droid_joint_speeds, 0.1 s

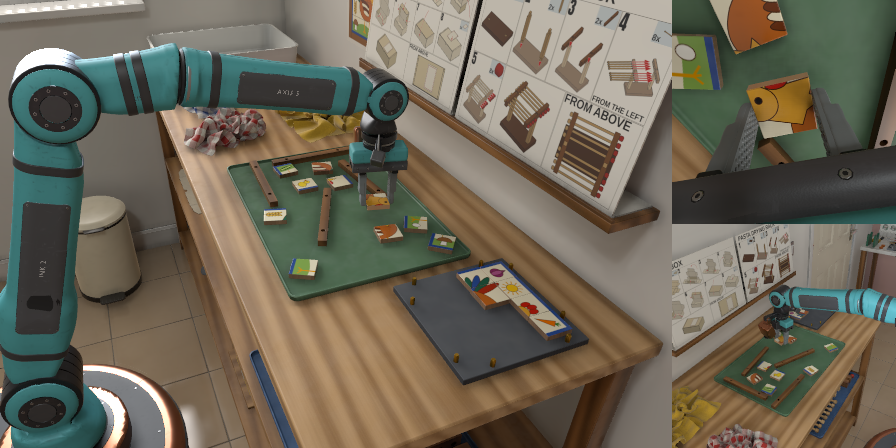R joints 16 12 90 0 78 -76, 748 -194 55, 0 0 -100, -87 49 0, 48. Camera 70 -945 646, 51 67 -55, 80 -61 0

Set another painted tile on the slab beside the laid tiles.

[0.36, 0.09, -0.22, 0.00, 0.12, -0.55, 0.59]
